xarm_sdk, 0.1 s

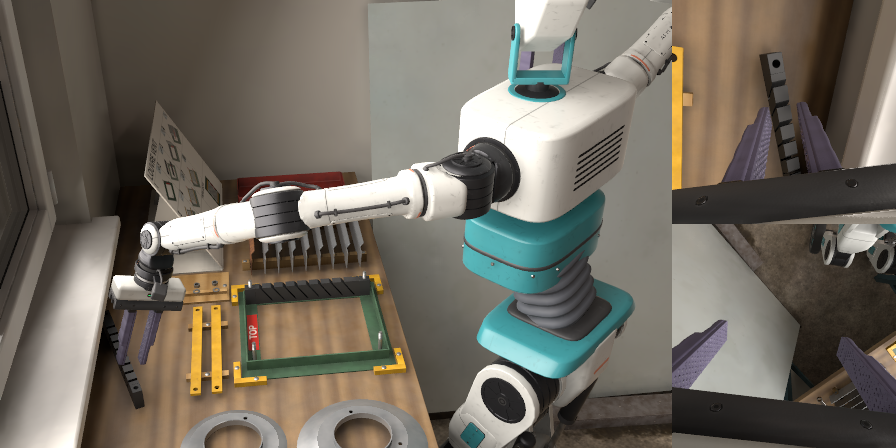R 257 -358 411, 0 0 -100, 0 100 0, 128. L 520 627 72, 12 32 -94, 36 87 34, 31. Base. Camera -627 1291 1135, 58 -63 -52, -74 -67 -1
right.set_servo_cartesian([256.5, -358.3, 411.2, 179.9, 0.1, 179.9])
right.set_gripper_position(850)
left.set_servo_cartesian([519.9, 626.7, 72.4, 160.3, -0.6, 157.5])
left.set_gripper_position(204)
base.move(0.0, 0.0, 0.0)

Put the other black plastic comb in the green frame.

right.set_servo_cartesian([256.4, -358.3, 411.2, 179.9, 0.1, 179.9])
left.set_servo_cartesian([520.0, 624.9, 70.5, 160.4, 0.0, 158.4])
